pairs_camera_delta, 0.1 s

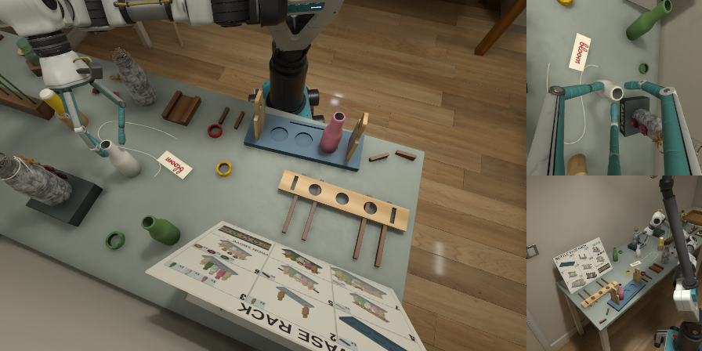R -362 -69 620, 12 78 62, -76 47 -45, 46, tips 0 -29 199, 25 15 199, -26 15 200. Base. Camera 656, -2 -41 -91

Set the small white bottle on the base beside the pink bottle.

position x=+0 y=+1 z=+1 rotation rx=-0.1 ry=+0.0 rz=+0.0 grip=-1 thumb thumb_x=+0 thumb_y=+1 thumb_z=+0 index index_x=-1 index_y=-1 index_z=+0 middle middle_x=+1 middle_y=+0 middle_z=-1 | base forward=+0 left=+0 turn_left=+0.0
